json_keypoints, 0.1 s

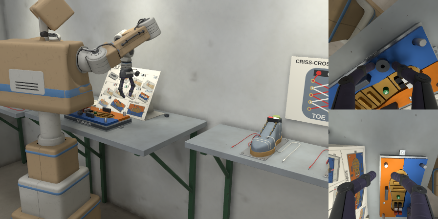R 348 -240 162, 0 0 -100, -96 29 0, 30, tips 0 -23 146, 0 24 146. L 265 12 62, 1 1 -100, 76 66 1, 34, tips 0 26 146, 0 -25 146. Base. Camera -1235 -1091 593, 89 36 -28, 37 -93 0
{"right": {"points": [348.5, -240.1, 281.7, 372.4, -246.9, 161.7, 324.5, -232.7, 161.7], "thumb": [0.0, -23.1, 146.2], "index": [0.0, 23.5, 146.5]}, "left": {"points": [264.1, 11.1, 181.6, 285.2, 29.4, 61.9, 244.6, -5.9, 61.4], "thumb": [0.0, 25.6, 145.9], "index": [0.0, -24.8, 146.0]}, "base": [0.0, 0.0, 0.000]}

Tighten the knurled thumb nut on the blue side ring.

{"right": {"points": [348.8, -239.8, 281.6, 372.7, -246.7, 161.6, 324.8, -232.5, 161.7], "thumb": [0.0, -23.5, 146.2], "index": [0.0, 23.4, 146.5]}, "left": {"points": [263.6, 10.8, 181.1, 282.7, 31.3, 61.4, 246.1, -7.8, 60.8], "thumb": [0.0, 25.7, 145.9], "index": [0.0, -24.5, 145.9]}}
